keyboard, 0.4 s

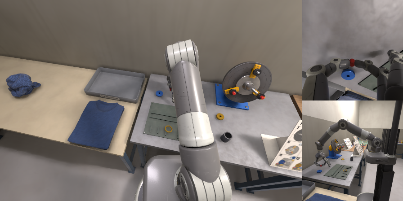R 153 796 683, -12 99 -4, 35 1 -94, 10, tips 0 -19 157, 30 106 170, 0 15 159, -30 100 173. Base. Head 0 54. Camera 1694, 0 81 59, 100 0 0

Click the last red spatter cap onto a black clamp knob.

> d59 r57 s24 i7 e14 l2 x10 index 0 -6 3 ring 0 -3 1
